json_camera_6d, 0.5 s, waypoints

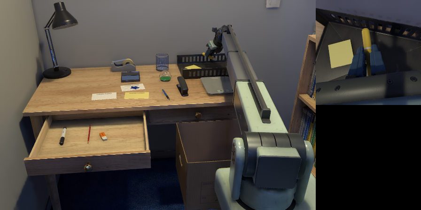R 313 -312 1957, -30 42 85, 88 -23 42, 15. Camera 1479, -1 -89 -46
{"arm": {"position": [0.313, -0.312, 1.957], "rotation": [-0.374, -0.877, 0.302, 0.877, -0.229, 0.422], "gripper": 0.015}}

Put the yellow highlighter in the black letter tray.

{"arm": {"position": [0.313, -0.260, 1.984], "rotation": [-0.374, -0.877, 0.302, 0.877, -0.229, 0.422], "gripper": 0.000}}
